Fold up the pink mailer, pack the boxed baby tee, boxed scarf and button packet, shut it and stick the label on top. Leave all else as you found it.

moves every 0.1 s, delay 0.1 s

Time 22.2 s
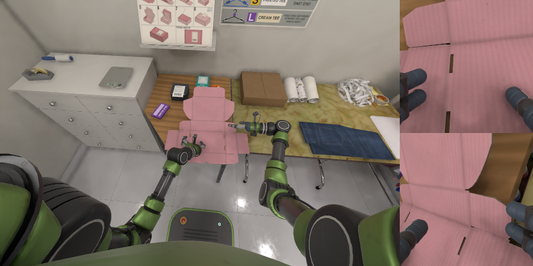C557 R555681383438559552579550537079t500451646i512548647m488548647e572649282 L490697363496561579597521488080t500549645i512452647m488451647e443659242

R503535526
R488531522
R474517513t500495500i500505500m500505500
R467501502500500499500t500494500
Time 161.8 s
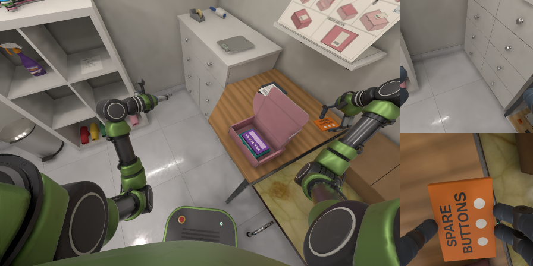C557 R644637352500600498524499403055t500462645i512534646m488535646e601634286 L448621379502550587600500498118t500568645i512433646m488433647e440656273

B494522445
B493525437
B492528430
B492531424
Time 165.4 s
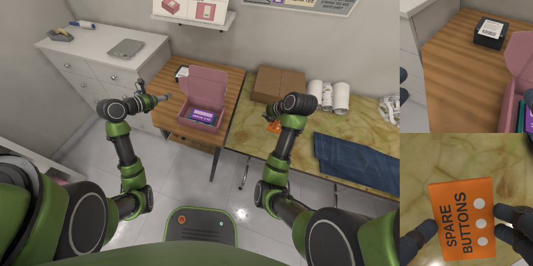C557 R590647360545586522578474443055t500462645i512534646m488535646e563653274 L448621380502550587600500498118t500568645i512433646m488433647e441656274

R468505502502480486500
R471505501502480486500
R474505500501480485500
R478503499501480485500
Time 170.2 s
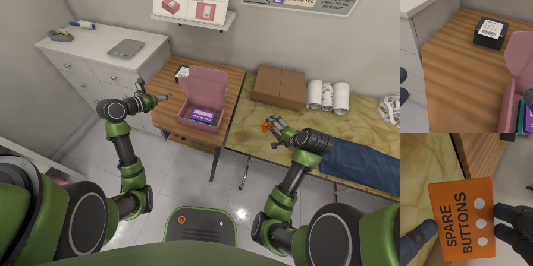C557 R583645354470543585452416526055t500462645i512534646m488535646e561659251 L448621380502550587600500498118t500568645i512433646m488433647e441656274

R486500500498480486500
R486501500498480486500
R485500501498480486500
R485500501497480486500
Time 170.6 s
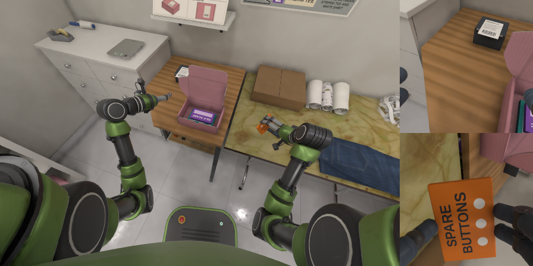C557 R578645354459551576434426514055t500462645i512534646m488535646e563658254 L448621380502550587600500498118t500568645i512433646m488433647e441656274

R485500501497480486500
R485500501497480485500
R486500501497480485500
R485500501497480486500
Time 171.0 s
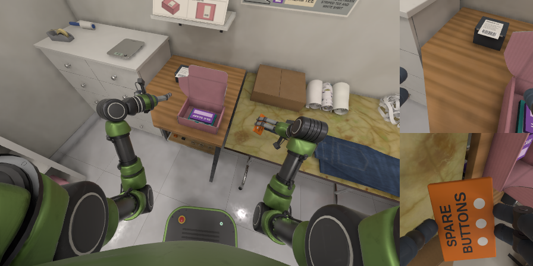C557 R573646355452561563421438499055t500462645i512534646m488535646e563658259 L448621380502550587600500498118t500568645i512433646m488433647e441656274

R485500501498480486500
R485500501498480486500
R485500501498479486500
R485500501497480486500
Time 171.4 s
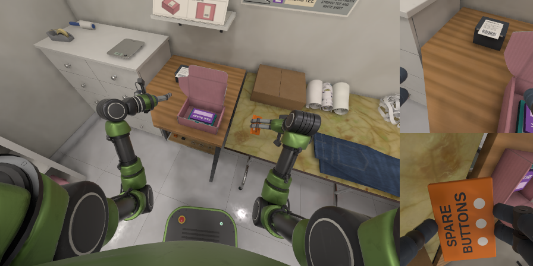C557 R568646355450570551415450484055t500462645i512534646m488535646e563657263 L448621380502550587600500498118t500568645i512433646m488433647e441657274

R484500501497480486500
R484500501497480485500
R484500501498480485500
R485500501498480486500
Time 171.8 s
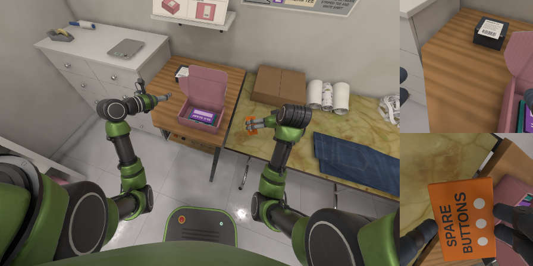C557 R562647355453581535414466462055t500462645i512534646m488535646e562655269 L448621380502550587600500498118t500568645i512433646m488433647e441657274

R484500501498480486500
R484501501497480486500
R484501501497480486500
R484500501497480486500
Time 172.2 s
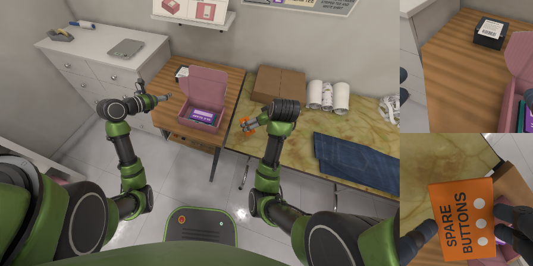C557 R557647355460589522420478444055t500462645i512534646m488535646e559654273 L448621380502550587600500498118t500568645i512433646m488433647e441657274

R484500501497480486500
R484500501498479486500
R484501501498479486500
R484501500498480486500
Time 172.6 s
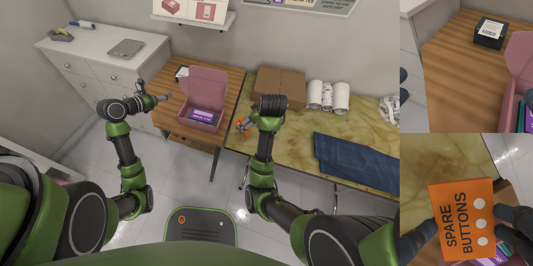C557 R552648356472595510433488426055t500462645i512534646m488535646e556653276 L448621380502550587600500498118t500568645i512433646m488433647e441657274

R483501500497480486500
R483500500497480486500
R482501501497480486500
R479501502498481487500
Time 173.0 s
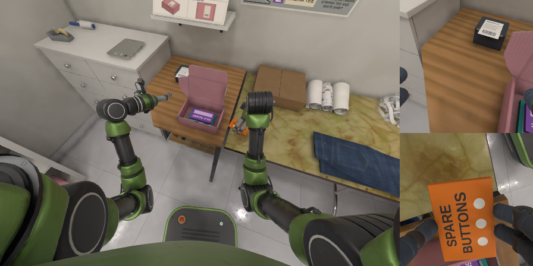C557 R547648356486599502451495413055t500462645i512534646m488535646e552652278 L448621380502550587600500498118t500568645i512433646m488433647e441657274

R472501505499484488500
R458500511499489492500
R445499517
R436499521
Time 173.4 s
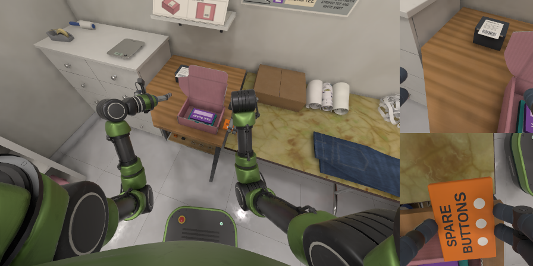C557 R539649358499600499466499406055t500462645i512534646m488535646e548651279 L448621380502550587600500498118t500568645i512433646m488433647e441656274

R433499523
R436499529
R442499536
R452499547
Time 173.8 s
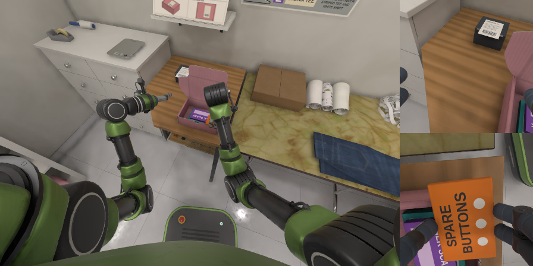C557 R515649367500600498467498406055t500462645i512534646m488535646e535643289 L448621380502550587600500498118t500568645i512433646m488433647e442656274

R463499552
R477499540
R489499522
hold
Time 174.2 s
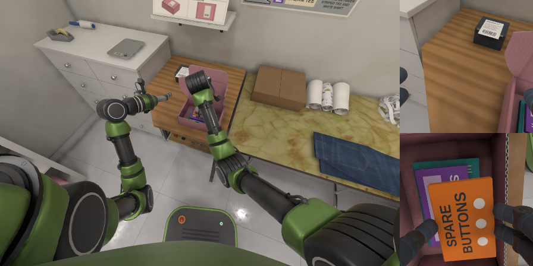C557 R503649382500600498467498406055t500462645i512534646m488535646e529634298 L449621379502550587600500498118t500568645i512433646m488433647e442656273

hold
hold
hold
hold
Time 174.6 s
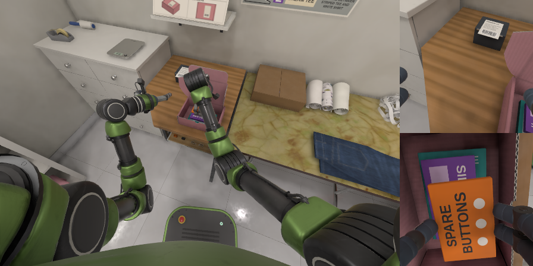C557 R502649383499600499467499406055t500462645i512534646m488535646e529634298 L448621379502550587600500498118t500568645i512433646m488433647e442656274

hold
R502499500
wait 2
R501500499
hold
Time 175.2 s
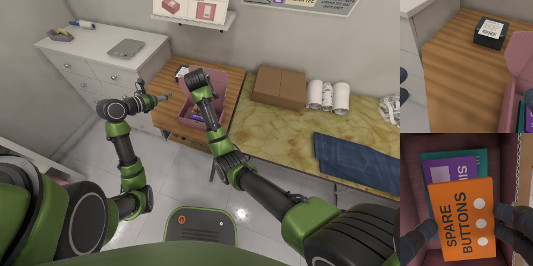C557 R502649383499600499467499406055t500462645i512534646m488535646e529634299 L448621379502550587600500498118t500568645i512433646m488433647e442656274

hold
R502515505 L500488497
R503531510500501500500 L499478496500499500500
R503538510 L499478497
R502533506 L500487498
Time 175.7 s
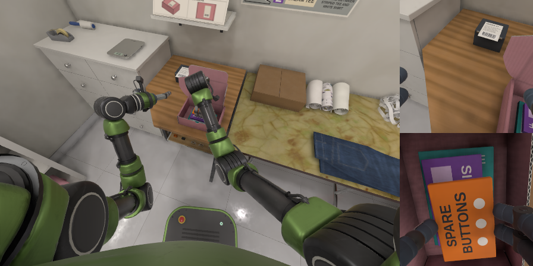C557 R503655386500600498467498406055t500462645i512534646m488535646e530634298 L448617379502550587600500498118t500568645i512433646m488433647e441656276

R501523502
R501517499t500507499i500495499m500496500
Rt500502500i500498500m500499500
R501505499t500499500i500501500m500501500
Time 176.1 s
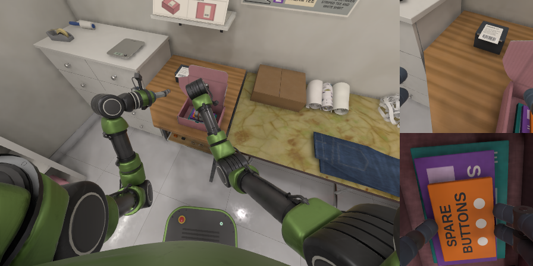C557 R503663387500600499466499406056t500463645i512535646m488536646e531636297 L448615379501550587600500499118t500568645i512433646m488433647e441655278

Rt500497500i500502500m500502500
Rt500496500i500503500m500503500
R501503499t500494500i500504500m500504500
Rt500491501i500508500m500507500
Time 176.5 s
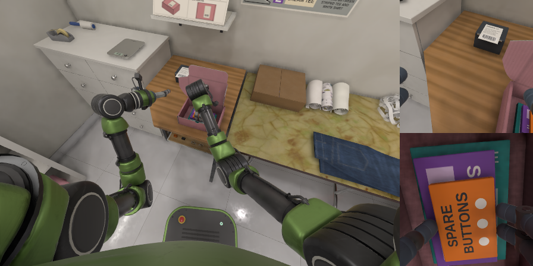C557 R503663387500600500466500406060t500462644i512538646m488539646e531637297 L448616379501550587600500499118t500568645i512433646m488433647e441655278

Rt500489501i500506500m500505500
Rt500490501
hold
hold
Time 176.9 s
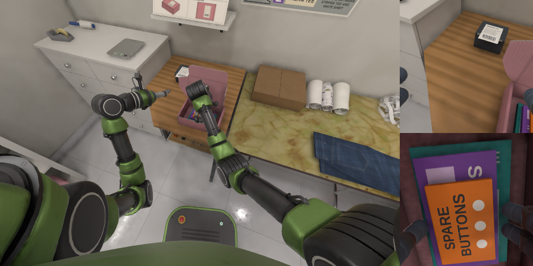C557 R503664387500600499466499406076t500451645i512544646m488543646e531637296 L448616379501550587600500498118t500568645i512433646m488433647e441655278

Rt500501500
Rt500503500
Rt500504500
R501498499
R501489498
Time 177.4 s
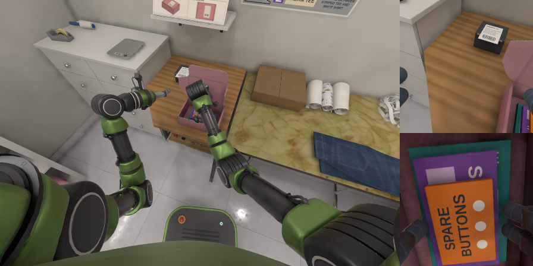C557 R503664387500600499466499406074t500452645i512544646m488543646e531637296 L448616379501550587600500499118t500568645i512433646m488433647e441655278

R500478497
R498462493t500501500
R497452490500501501500t500497500i500505500m500505500
R500454489501505506500t500488500i500513500m500513500
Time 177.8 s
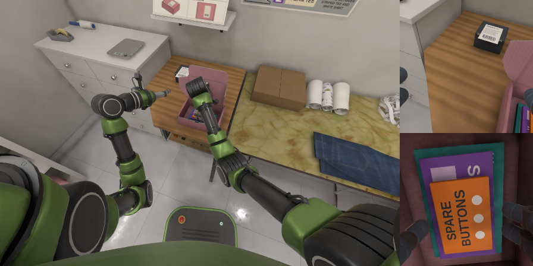C557 R503656385499600499466499406073t500454645i512544646m488543646e530635298 L448616379501550587600500499118t500568645i512433646m488433647e441655278

R503462491501510511500t500484500i500517500m500517500
R506471493500514516500i500513500
R506474495500516518500
R504475497500516519500
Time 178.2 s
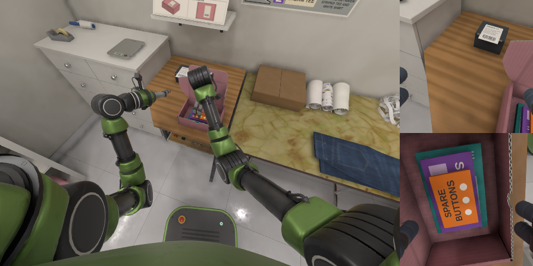C557 R503644383487599501456495410104t500439646i512560646m488559646e532634300 L448616379501550587600500498118t500568645i512433646m488433647e441655278

R503475498501516519500m500501500
R502476499500515519500
R503477499500515519500
R502478500500515519500
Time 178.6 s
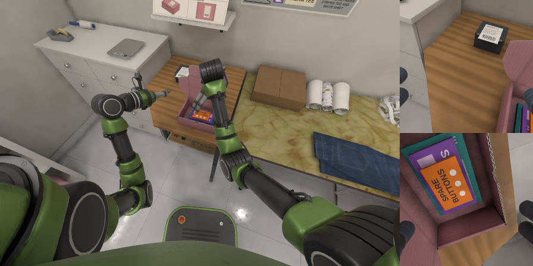C557 R503636382468595505444486418106t500438645i512561646m488561646e534634301 L448616379501550587600500498118t500568645i512433646m488433647e441655278

R502478501500515519500
R502478502500515519500
R503478502500515519500
R503479501500515519500
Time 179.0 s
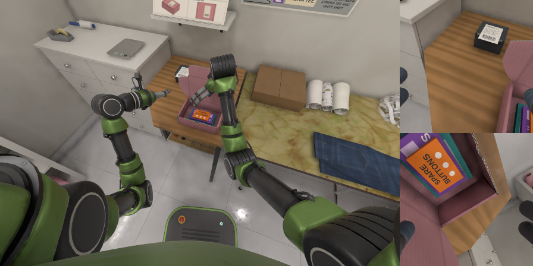C557 R503628383448584514434470431106t500438645i512561646m488561646e539634302 L448616379501550587600500498118t500568645i512433646m488433647e441655278

R504480501499515519500
R505480501499515519500
R505480501499515519500
R506480500499515519500
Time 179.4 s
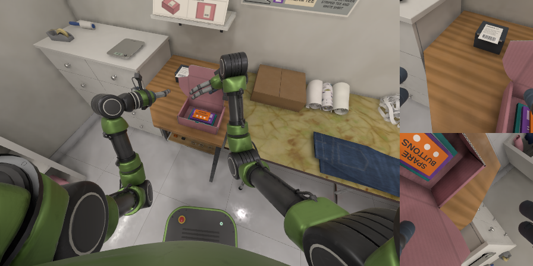C557 R504621384434571524431455443106t500438645i512561646m488561646e543635302 L448616379501550587600500498118t500568645i512433646m488433647e441655278

R507481499499515519500
R508482498498515519500
R509483498498515519500
R510483497498515519500
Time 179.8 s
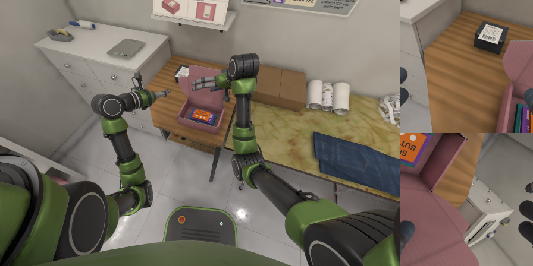C557 R506615385425556535434439456106t500438645i512561646m488561646e546637300 L448616379501550587600500498118t500568645i512433646m488433647e440655278

R511483496498516519500
R511485495498516519500
R512486494498515519500
R512487493497515519500
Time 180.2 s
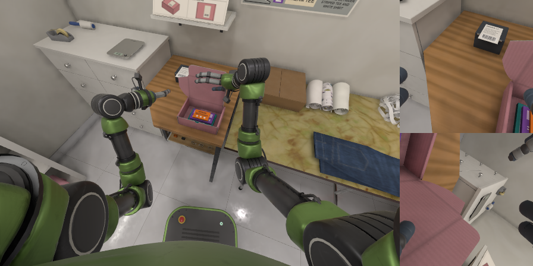C557 R509609384422540549442424469106t500438645i512561646m488561646e550640297 L448616379501550587600500498118t500568645i512433646m488433647e440655278

R513487492497515519500
R514488491497516519500
R514489491497516518500
R514491490497516518500
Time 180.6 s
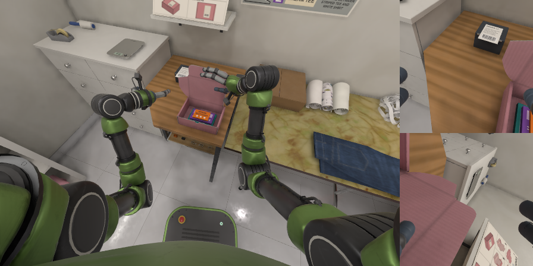C557 R513605382425525562456412482106t500438645i512561646m488561646e552644291 L448616379501550587600500498118t500568645i512433646m488433647e440655278

R514492489497516518500
R514494488497516518500
R513494488497516518500
R511493491495515518500
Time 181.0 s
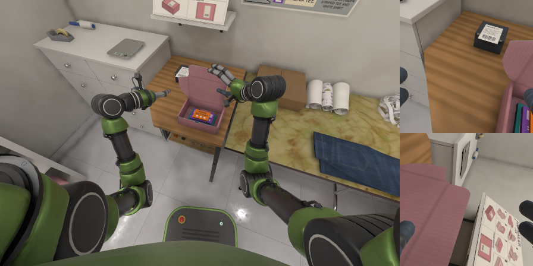C557 R518602379434513574473404492106t500438645i512561646m488561646e554648285 L448616379501550587600500498118t500568645i512433646m488433647e440655278

R508490495493513518500
R506488500491512519500
R505488503490511519500
R505489505490511519500
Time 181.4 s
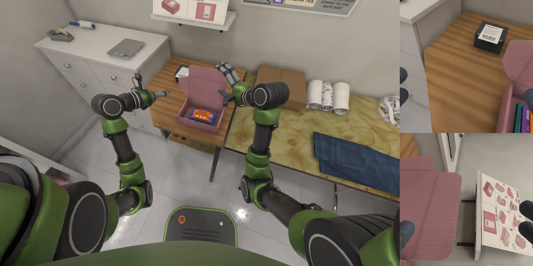C557 R521599378445506583493400503106t500438645i512561646m488561646e554649284 L448616379501550587600500499118t500568645i512433646m488433647e440655278

R505489505489510519500
R506491504489510519500
R506492503489510519500
R506493502489510519500
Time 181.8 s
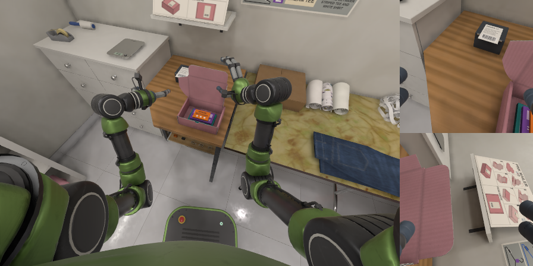C557 R523596380454506589517403515106t500438645i512561646m488561646e554647287 L448616379501550587600500499118t500568645i512433646m488433647e440655278

R505492501489510519500
R504492500489510519500
R504493499489510517500
R503495499492507512500
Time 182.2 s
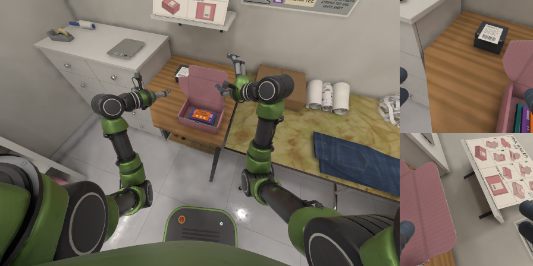C557 R525593381464509593540411524106t500438645i512561646m488561646e554646289 L448616379501550587600500499118t500568645i512433646m488433647e440655278

hold
hold
hold
hold
